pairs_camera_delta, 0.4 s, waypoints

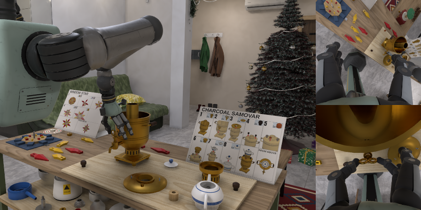R -195 121 1225, 11 94 33, 83 9 -55, 41, tips 0 -31 145, 23 78 145, 0 28 146, -23 81 144. L -562 -235 1238, 28 83 48, 96 -28 -6, 126, tips 0 76 145, 23 -74 147, 0 -74 147, -23 -74 147. Base. Camera 536, 1 -98 -19

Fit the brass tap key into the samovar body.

R: position x=+0 y=+4 z=+0 grip=-15 thumb thumb_x=+0 thumb_y=+12 thumb_z=-3 index index_x=+0 index_y=+0 index_z=+0 middle middle_x=+0 middle_y=-17 middle_z=-5 ring ring_x=+0 ring_y=+0 ring_z=+0 | L: rotation rx=+0.1 ry=+0.0 rz=+0.0 | base forward=+0 left=+0 turn_left=+0.0
